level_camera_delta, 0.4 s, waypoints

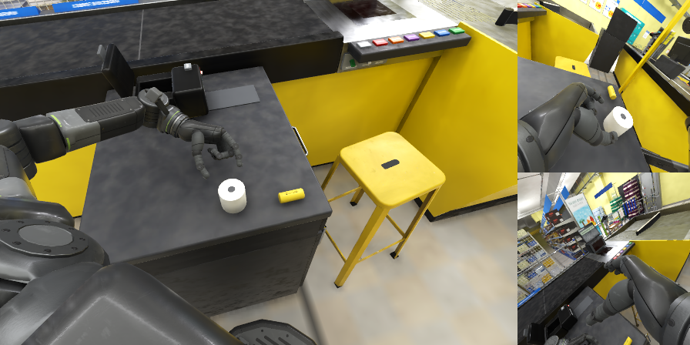R 124 53 277, -55 44 71, 75 -9 65, 96, tips 15 -12 123, 21 106 124, 4 106 125, -13 107 122, -28 104 102. L -97 460 379, 36 46 -81, -92 0 -40, 44, tips 15 -6 124, 15 -87 125, 6 -44 74, -10 -40 66, -21 -39 59. Camera 527, -2 79 62, 100 3 0

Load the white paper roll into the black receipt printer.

R500500500500500500500 L512527474500500500501t500500500i500500500m500500499r500500500l500500500
